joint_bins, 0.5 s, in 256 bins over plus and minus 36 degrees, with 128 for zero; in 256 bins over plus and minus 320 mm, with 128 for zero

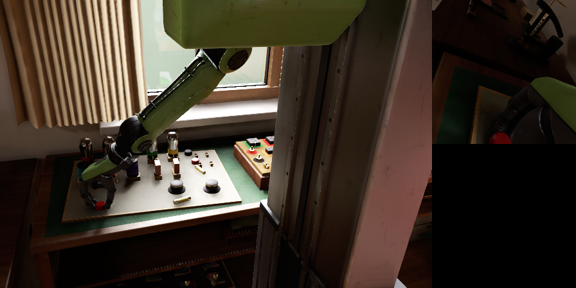R joints -35 36 82 -17 53, 234 -438 24, 0 0 -100, 91 -42 0, 19, tips 15 30 124, 24 63 125, 6 63 125, -10 40 61. Torso joints 902. Base. Camera 207 393 569, -29 -86 -43, -95 30 3

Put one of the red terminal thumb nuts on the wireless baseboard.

114 146 162 101 144 10 128 128 128 128 128 128 128 128 128 128 128 127 128 128 128 128
